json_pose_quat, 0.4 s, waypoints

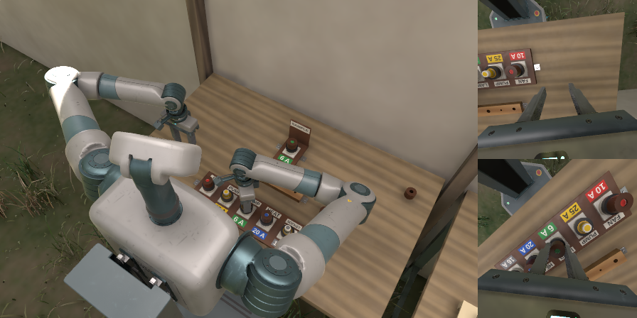R 382 41 66, 0 0 -100, 73 68 0, 36. L 436 345 129, 0 0 -100, -4 100 0, 59. Base. Camera -150 -356 1292, 45 35 -82, 56 -82 -4
{"right": {"position": [0.382, 0.041, 0.066], "rotation": [0.001, 0.401, 0.916, -0.001], "gripper": 0.036}, "left": {"position": [0.436, 0.345, 0.129], "rotation": [0.002, 0.018, -1.000, 0.002], "gripper": 0.059}, "base": [0.000, 0.000, 0.000]}

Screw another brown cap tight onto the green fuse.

{"right": {"rotation": [0.000, 0.478, 0.878, -0.002], "gripper": 0.000}, "left": {"position": [0.436, 0.346, 0.128], "rotation": [0.002, 0.014, -1.000, 0.003]}, "base": [0.000, -0.001, 0.000]}
